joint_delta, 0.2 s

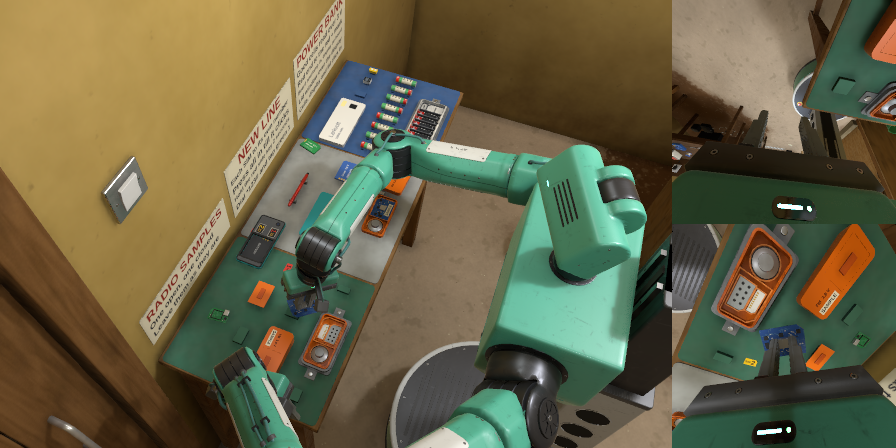R joints 75 8 -76 99 -111 96 -49, 527 101 64, 14 12 -98, 70 69 19, 14. L joints -42 131 24 113 123 -76 -144, 439 368 81, -38 4 -92, 0 -100 -4, 46. Torso joints 549. Base. Camera 232 625 1240, 22 -52 -82, -92 -39 0

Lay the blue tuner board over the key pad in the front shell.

R480492517515481524718496 L500500500500500501500500 B500500500
